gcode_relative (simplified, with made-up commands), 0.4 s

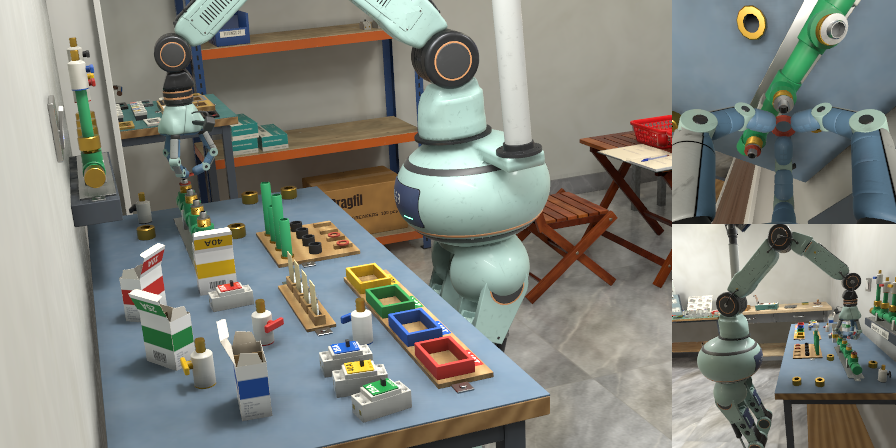R 550 -47 132, 0 0 -100, 100 2 0, 18, tips 0 -17 133, 14 8 133, -16 9 133. Base. Camera 714 1767 574, -24 -92 -30, -96 27 -8

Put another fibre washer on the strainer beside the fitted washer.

G91 G1 X-0.2 Y-0.2 Z-8.7 A0.0 B0.0 C0.0 S2.8
